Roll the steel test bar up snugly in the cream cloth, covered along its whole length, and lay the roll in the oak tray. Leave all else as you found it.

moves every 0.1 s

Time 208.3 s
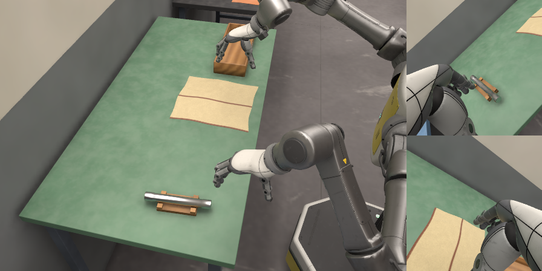C545 R528665508500600500410500544104t509490633i525612635m507613635r489613631e607631562 L527668379500600500590500456104t509510633i525388635m507387635r489387631e596674320

R502499501 L502499500
L498501502500504500500t500499500r500503500
L491504505500510500500t500493502i500504501m500502500r500506500
R501499500 L486506507501514500500t500498501i500502501r500501500
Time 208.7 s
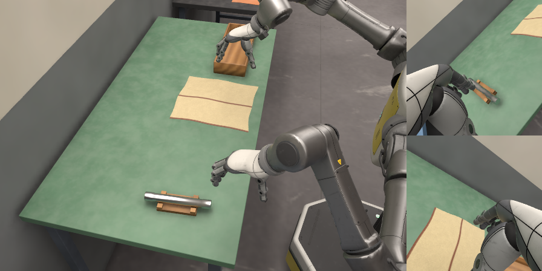C545 R528665508500600500410500544104t509490633i525612635m507613635r489613631e607631562 L524669381501600500585499448101t509506634i525390636m507388635r489391631e595674320

L485506508501515500500t501497500i500504500m500505500r500502500
L486506508501515500500t500498500i500504500m500505500r500504500
L486506508501515500500t501497500i500504500m500505500r500505500
L486506507501515500500t501497500i500504500m500505500r500505500
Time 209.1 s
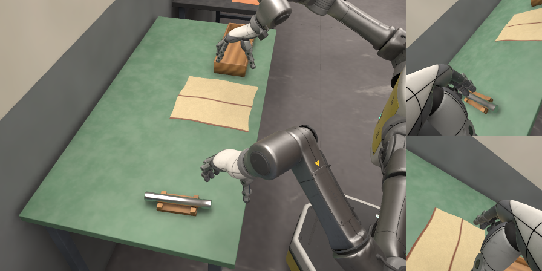C545 R528665508500600500410500544104t509490633i525612635m507613635r489613631e607631562 L517673384502600501572499430092t510503634i525395636m506395635r489395631e592671321

L486506507501515501500i500504500m500505500r500504500
L486506508501515500500t501497500i500504500m500505500r500505500
L485507508501515500500t501497500i500504500m500505500r500504500
L485506508501515500500t501497500i500503500m500505500r500505500
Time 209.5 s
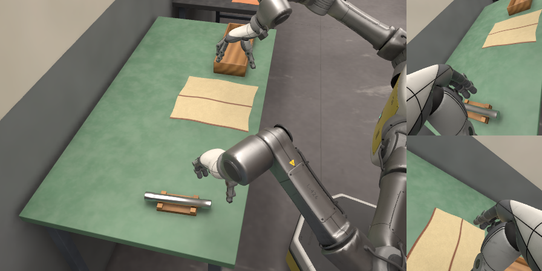C545 R528665508500600500410500544104t509490633i525612635m507613635r489613631e607631562 L510676387503600501554500416082t510499634i525401636m506401635r489401631e588666324

L486506507502515500500t501497500i500503500m500504500r500504500
L486506507502515501500t501497500i500504500m500505500r500505500
L485507507501515501500t501496500m500504500r500504500
L485506507501515500500i500504500m500505500r500505500
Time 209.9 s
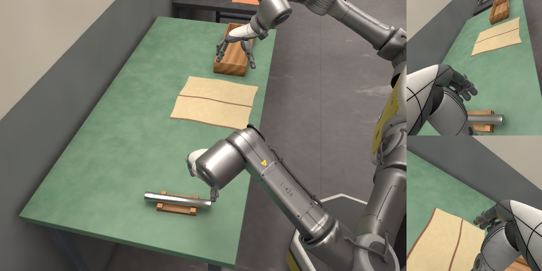C545 R528665508500600500410500544104t509490633i525612635m507613635r489613631e607631562 L503679389503600502534501406072t511495634i525405636m506407635r489407631e581663329

L486506507501515500500t501496500i500504500m500504500
L486506508501515500500t501494500i500504500m500505500r500505500
L486506508500515500500t501496500i500504500m500504500
L486507508500515500500t501496500i500504500m500505500r500505500
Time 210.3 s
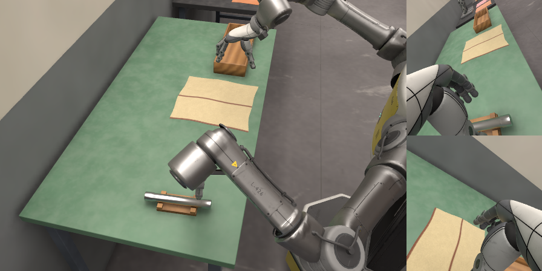C545 R528665508500600500410500544104t509490633i525612635m507613635r489613631e607631562 L497682392505600503515502401062t512490634i525410636m506412635r489412631e569669337

L485508509501515500500t501496500i500504500m500504500r500504500
L483511509501515500500t501496500i500505500m500505500r500505500
L482515510500514500500t501496500i500505500r500504500e475506531
L482518510500512500500t501496500i500505500m500503500r500504500e479501528
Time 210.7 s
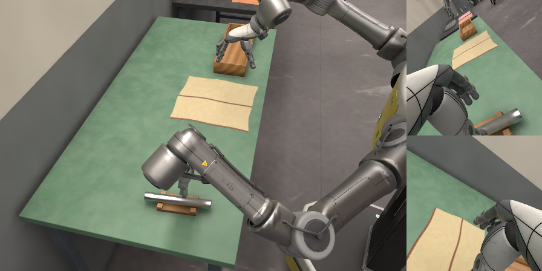C545 R528665508500600500410500544104t509490633i525612635m507613635r489613631e607631562 L489688396506600503491504400051t513484634i525416636m506418635r489418631e558672349

L483520509500508501500t501496500i500505500m500502500e484499522
L487520507500504501500t501496500e488499516
L491516505499502501500t500498500e493502512
L495510503t500493499i500504499m500503499
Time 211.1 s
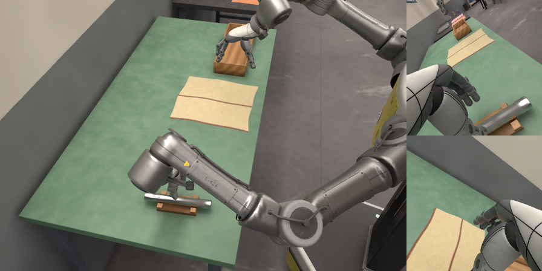C545 R528664508500600500410500544104t509490633i525612635m507613635r489613631e607631562 L483696399506600503484504401044t514480634i525421636m506420635r489420631e553672356

Lt500499500i500500499m500501500
Lt500498500i500501500
Lt500501501i500498501
Lm500499500
Li500499500
hold
L503498501
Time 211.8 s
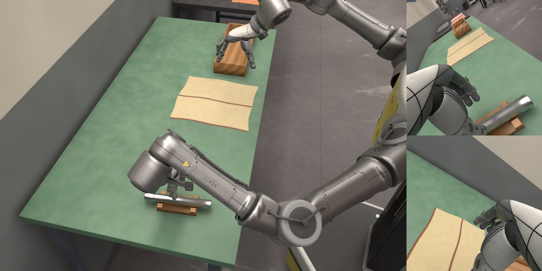C545 R528665508500600500410500544104t509490633i525612635m507613635r489613631e607631562 L482697399506600502484503401042t514478635i525421636m506420635r489420631e553672356

hold
hold
hold
L503507500
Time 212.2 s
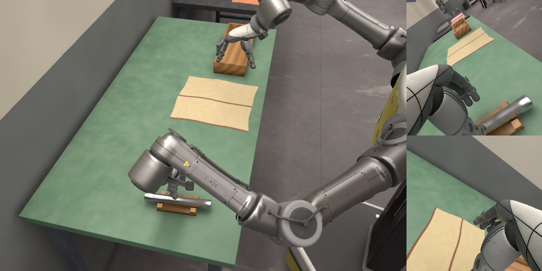C545 R528665508500600500410500544104t509490633i525612635m507613635r489613631e607631562 L483697399506600502485503401042t514478635i525421636m506420635r489420631e553672356

L504516501
L504523501
L503525501
L502523500
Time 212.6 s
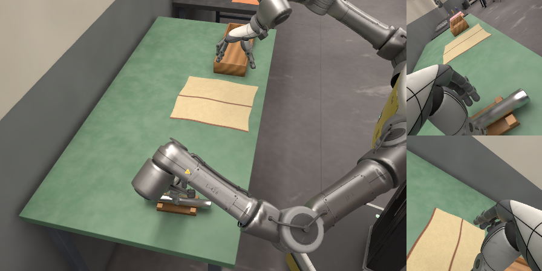C545 R528665508500600500410500544104t509490633i525612635m507613635r489613631e607631562 L483706399506600502485503401042t514478635i525421636m506420635r489420631e555677354

L502519500
L502513501
L502508501
L502504500
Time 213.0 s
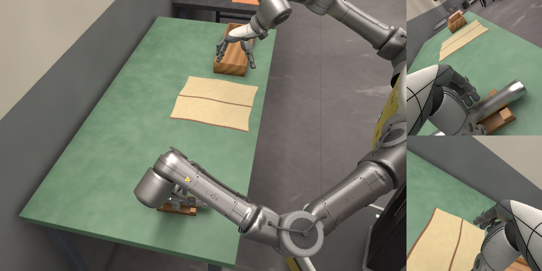C545 R528665508500600500410500544104t509490633i525612635m507613635r489613631e607631562 L483712399506600502484503401042t514478635i525421636m506420635r489420631e556680354

hold
hold
hold
L501501501
L501503501
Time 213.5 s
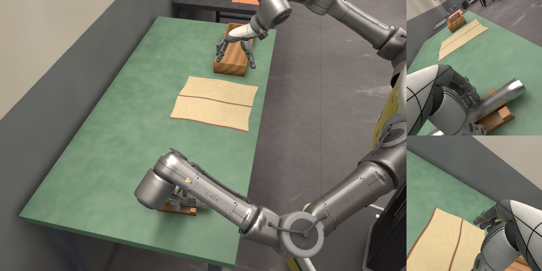C545 R528665508500600500410500544104t509490633i525612635m507613635r489613631e607631562 L483713399506600502484503401042t514478635i525421636m506420635r489420631e556681354

hold
hold
L502502500
L502504500t500500499
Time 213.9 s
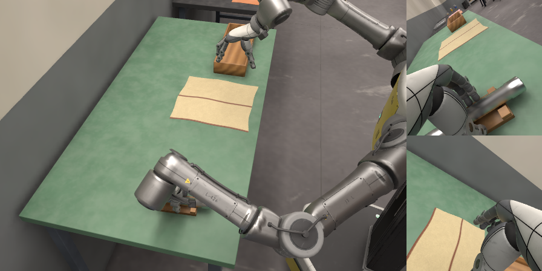C545 R528665508500600500410500544104t509490633i525612635m507613635r489613631e607631562 L483714399505600502484503401042t514478634i525421636m506420635r489420631e556681354

hold
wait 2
L502500500i500502500r500502500
L502498500t501496501i500505500m500503501r500505500
Li500505500
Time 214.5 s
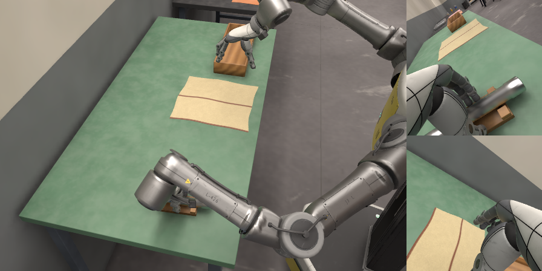C545 R528665508500600500410500544104t509490633i525612635m507613635r489613631e607631562 L484714399505600503484503401040t514478634i525423636m506420635r489422631e556681354

L502498500500499500500t501496500i500505500m500504500r500505500
Lt500501500i500505500m500505500r500505500
Li500505500m500505500r500505500
Li500503500m500505500r500505500
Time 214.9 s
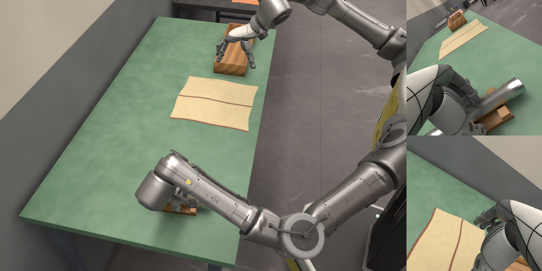C545 R528665508500600500410500544104t509490633i525612635m507613635r489613631e607631562 L484714399506600503485503401034t514477634i525429636m506426635r489428631e556681353

L501499501i500500499m500505500r499500500
Li500499500m500505500r500499500
Lm500505500
Lt501490498i500504499m500501499r500501500
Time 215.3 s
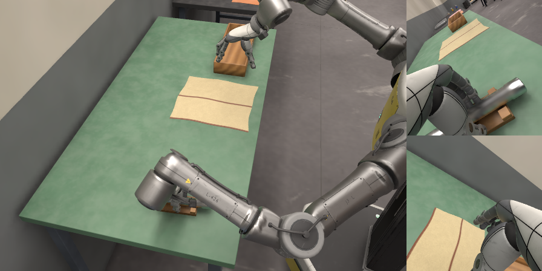C545 R528665508500600500410500544104t509490633i525612635m507613635r489613631e607631562 L484714399506600503485504401033t514478634i525428636m506430636r489428632e556681353

Lt502477495i499512497m500505498r500503499
Lt504465489i498518494m500508496r500505499
Lt503469488i498517493m500509496r500505499
Lt503469488i498519493m500511496
